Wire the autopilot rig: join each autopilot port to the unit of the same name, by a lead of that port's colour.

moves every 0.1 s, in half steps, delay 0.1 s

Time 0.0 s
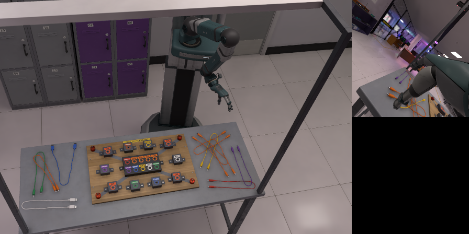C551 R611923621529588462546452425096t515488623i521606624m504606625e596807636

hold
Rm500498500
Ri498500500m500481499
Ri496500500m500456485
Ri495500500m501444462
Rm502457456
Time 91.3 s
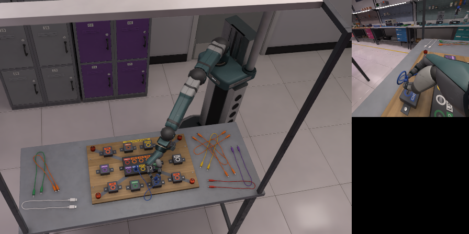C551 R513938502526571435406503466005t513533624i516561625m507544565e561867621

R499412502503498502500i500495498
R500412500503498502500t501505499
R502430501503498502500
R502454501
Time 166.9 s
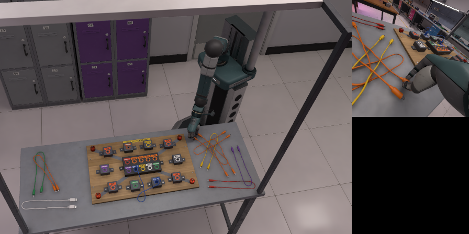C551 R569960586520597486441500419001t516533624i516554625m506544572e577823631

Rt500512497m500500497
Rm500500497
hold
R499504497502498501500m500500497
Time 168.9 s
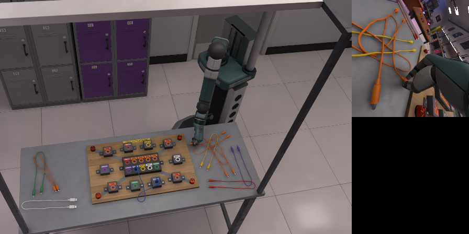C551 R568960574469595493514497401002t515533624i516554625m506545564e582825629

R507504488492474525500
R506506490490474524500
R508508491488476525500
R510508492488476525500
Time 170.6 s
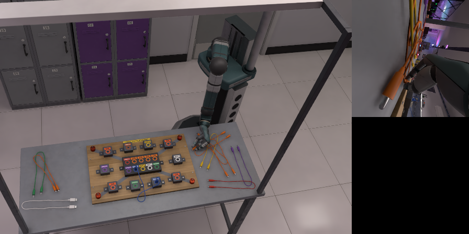C551 R571961567436555447560493420001t510532624i517552625m506545563e586842619

Rt504500500i498510500
Rt505499500i498511500m500499509
Rt505500500i498511501
Rt504500500i498511502
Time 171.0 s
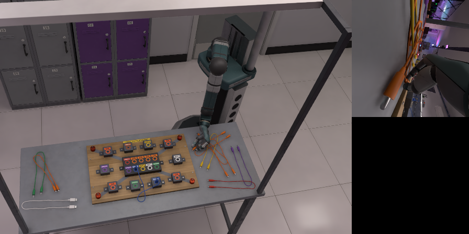C551 R571961567436555447560493420004t513531624i516556624m506543570e586842618

Rt504500500i498511502
hold
Rt505501500i499507502
hold
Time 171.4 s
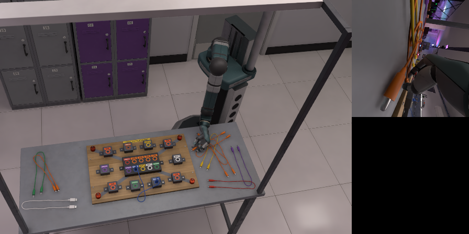C551 R571961567436555447560493420009t513530624i515565625m506543574e586843618

Rt506501500i500502501
hold
Ri500499500
Rt504506500i501493500
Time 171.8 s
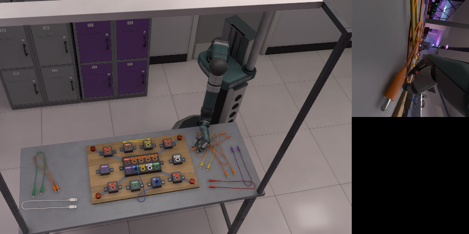C551 R571961567436555447560493420010t513530624i515568626m506543574e586843618

Rt502505500i501491499
Ri501490499
Rt502505500i502491499
Rt502505500i501495499
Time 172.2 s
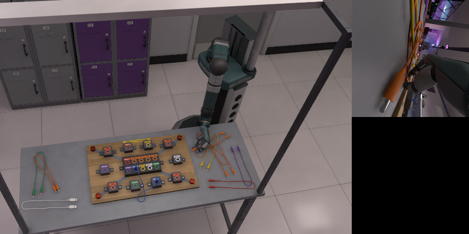C551 R571961567436555447560493420006t513533624i515564627m506543574e586843618

Rt502505500
Rt502506500
Rt502506500
Rt502506500
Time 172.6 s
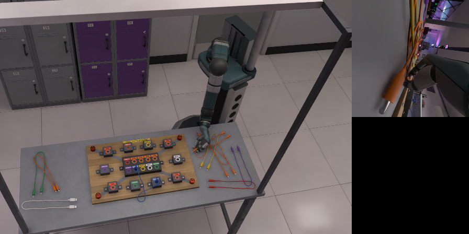C551 R571961567436555447560493420001t514537625i515564627m506543574e586843618

Rt502505498i502490498
Rt502509496i502485496m500500497
Rt502513495i503481495
Ri503481494m500500497
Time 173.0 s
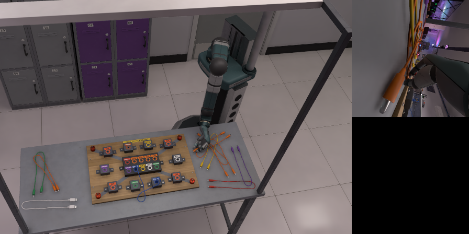C551 R571961567436555447560493420000t514540624i515563627m506543573e586843618

Rm500500497
Rt502511496m500500497
Rm500500497
hold
R498502503t502512496i503481494m500500497
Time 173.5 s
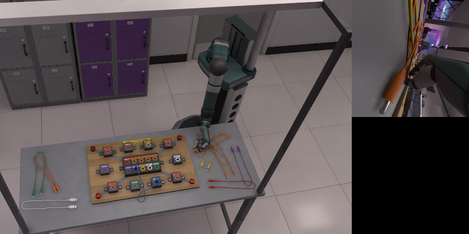C551 R571961567436555446560492420000t514541624i515563627m507544568e586843618

R501484503501498503500
R506462501499496506500m500500497
R518440497492490514500t502512496i503484495m500500497
R528430496487486522500t502508497i502489496
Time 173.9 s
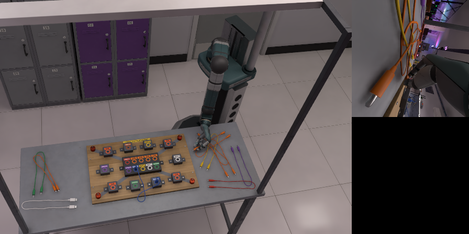C551 R572956567435553445562494422000t514540625i515561626m507544565e587839619

R533426491484482528500t502507498i502490497m500501499
R534424490481482528500i501489497
R539420488479484527500t501509497i501491497
R542418488480484526500t500510497i501490497
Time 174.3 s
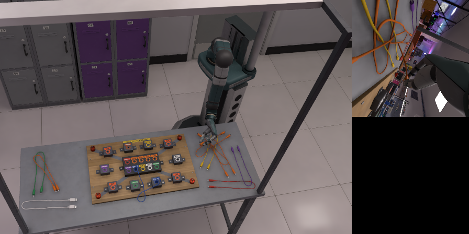C551 R579939564435532432572498430000t515538625i516560626m507545564e592832623

R546416485478484522500t500509497i501491497
R549416484476486521500i502490497
R547416483474488520500t501511497i502489497
R544420484473488522500t501512496i502487496
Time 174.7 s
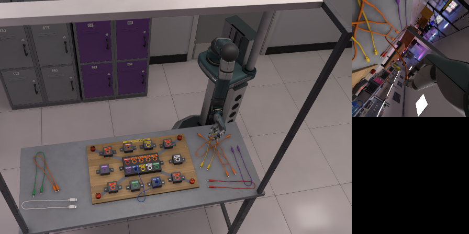C551 R589921561439510421579500439000t514538625i516560626m507545564e598824627

R538424483471492522500t501513496i502486496m500500499
R532430481471494522500t501514495i502484495
R524436482471496522500t502515494i503483494
R522440483471498522500
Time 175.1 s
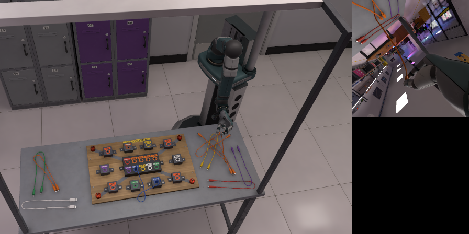C551 R597904557444485419582501443000t514539625i515560626m507545563e602820630

R517442482468502523500
R516444481468504523500t501514495i502485495
R514442480469504521500t501513496i502487496
R511438481471506522500t500508497i501491497
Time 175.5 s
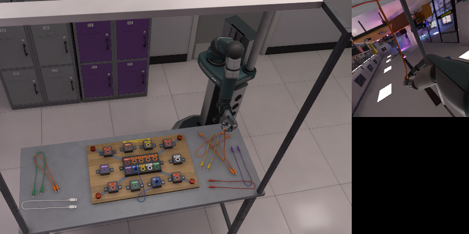C551 R600891553447458426581501442000t515539624i516560626m507545563e604821629

R508432482471510522500t501508498m500500501
R507428481472510523500
R505422480473512522500m500500502
R502418480473514522500
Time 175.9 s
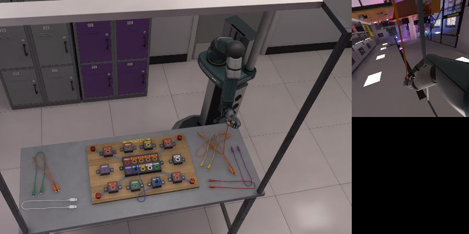C551 R602875550451436440577502436000t515538625i515560626m507545564e605821629

R500410484476516521500
R498404487480516518500
R500400496484512516500
R500400504487510511500t501511496
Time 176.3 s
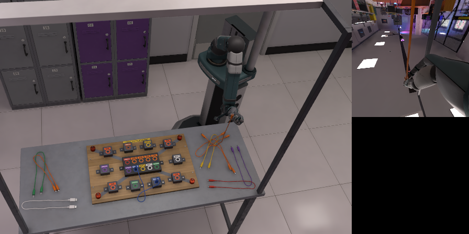C551 R602855547456421457569501428000t515538625i515560626m507545565e604816633

R500398512491506507500t501512496i502489497m500500499
R499398518t501513495i502487496
R499398522t501514495i503485495m500500498
R499400525t501515495i503484495
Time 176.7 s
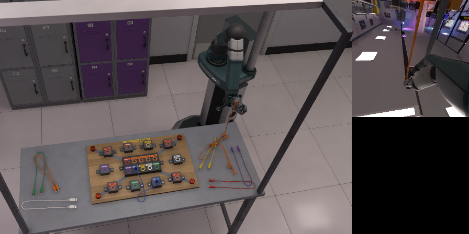C551 R602834550458417463566500425000t515539624i516560626m507545564e603805645

R500404523i503483494
R501410522
R500432516
R500454512
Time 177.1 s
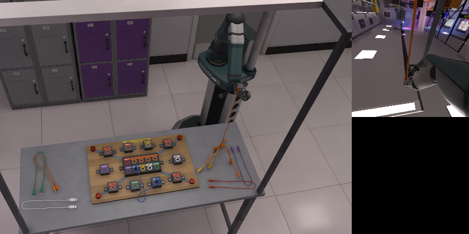C551 R602814555458417463566500425000t514539625i517560626m507545563e602795661

R500478504
hold
hold
hold
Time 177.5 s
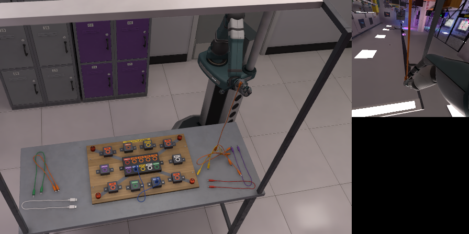C551 R602810556458417463566500425000t514539625i517560626m507545563e602793666

hold
hold
hold
hold
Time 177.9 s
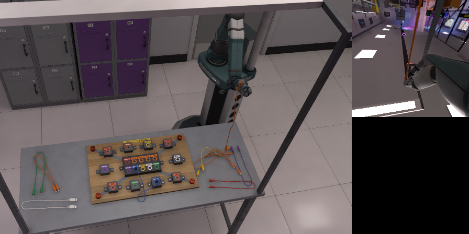C551 R602810556458417463566500425000t514539625i517560626m507545563e602793666

hold
hold
hold
hold
